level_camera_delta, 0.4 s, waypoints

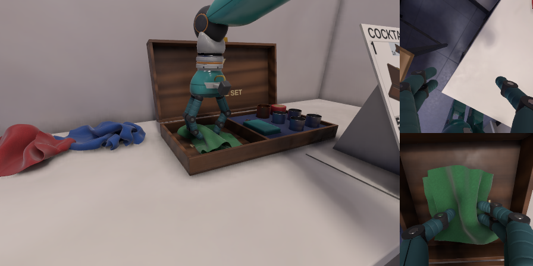R 19 175 453, -2 100 -1, -90 -2 -44, 36, tips 0 -27 145, 12 26 147, -12 26 146. L -392 55 71, 0 100 -1, 58 1 82, 96, tips 0 57 146, 12 -56 146, -12 -56 147. Base. Head -26 22. Camera 215, 0 37 93, 100 0 0

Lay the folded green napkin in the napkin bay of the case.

R500510500500500500499t500500500i500500500m500500500 L500500500500500500501t500499500i500500500m500500500 B501499499 E504501
